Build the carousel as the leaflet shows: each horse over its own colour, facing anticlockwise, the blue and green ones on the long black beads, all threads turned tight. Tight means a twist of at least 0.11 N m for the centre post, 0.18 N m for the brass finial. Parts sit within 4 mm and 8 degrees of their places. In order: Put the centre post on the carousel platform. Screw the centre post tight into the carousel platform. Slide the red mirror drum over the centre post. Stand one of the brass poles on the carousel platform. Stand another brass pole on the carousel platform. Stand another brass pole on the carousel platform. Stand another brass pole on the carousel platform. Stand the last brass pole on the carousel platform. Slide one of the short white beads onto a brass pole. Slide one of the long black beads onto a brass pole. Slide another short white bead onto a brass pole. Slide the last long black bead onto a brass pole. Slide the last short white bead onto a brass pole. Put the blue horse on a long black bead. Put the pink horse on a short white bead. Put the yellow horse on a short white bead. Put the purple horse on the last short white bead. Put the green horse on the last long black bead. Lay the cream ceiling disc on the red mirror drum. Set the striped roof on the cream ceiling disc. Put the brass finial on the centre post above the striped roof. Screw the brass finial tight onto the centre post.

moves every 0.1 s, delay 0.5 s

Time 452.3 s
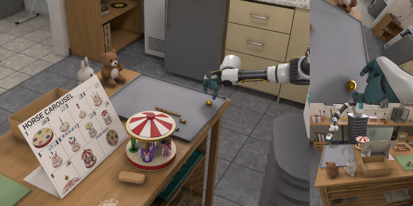C533 R564752662500600500448500585027t515518624i515576626m506543574r490540566l479539560e637683590

hold
R501498499
hold
hold
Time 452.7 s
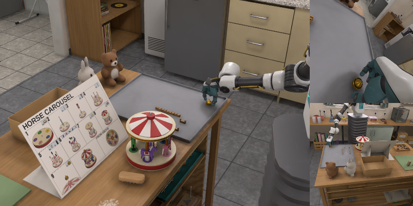C533 R563760662500600500448500585027t515518624i515576626m506543574r490540566l479539560e632688587

hold
hold
hold
R500497499
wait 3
Rt500505500i500495500
hold
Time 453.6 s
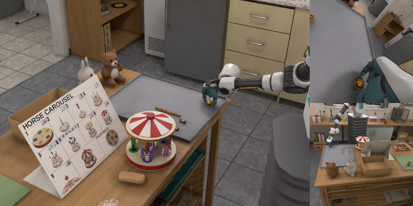C533 R563761662500600500448500585027t515518624i515576626m506543574r490540566l479539560e632689586

Ri500495500
Rt500504500i500494500
hold
Rt500503500i500494500
Rt500503500i500494500
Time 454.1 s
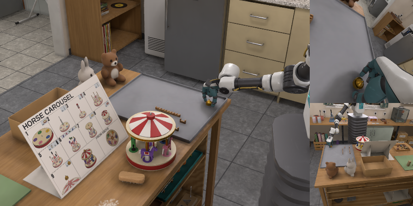C533 R563761662500600500448500585024t515520624i515573626m506543574r490540566l479539560e632689586

Rt500501500i500499499
Rt500505499i500495498l500500499
Rt501511498i501490497m500500497r500500497l501500498
Rt501515496i502486496l501500497
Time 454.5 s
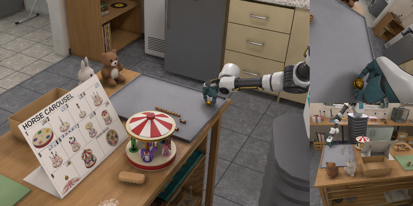C533 R563761662500600500448500585016t515524624i516567626m506543574r490540566l479539560e632689586

Rm500500497r500500497
R500495498i502486496m500500497r500500497l501501497
R501488499m500500497r500500497
R501480499m500500497r500500497l500500498
